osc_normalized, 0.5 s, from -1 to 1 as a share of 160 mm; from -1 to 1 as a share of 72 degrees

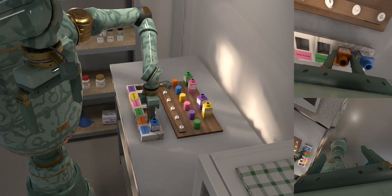R 408 -202 500, 0 0 -100, 0 -100 0, 110. L 296 352 58, 0 -1 -100, 71 -71 1, 45. Base. Camera 822 -502 879, -44 68 -59, 84 54 0

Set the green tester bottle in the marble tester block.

[0.000, 0.000, 0.000, 0.000, 0.000, 0.000, -1.00, 0.003, 0.013, 0.229, 0.006, -0.003, 0.007, 0.19, 0.000, 0.000, 0.000]
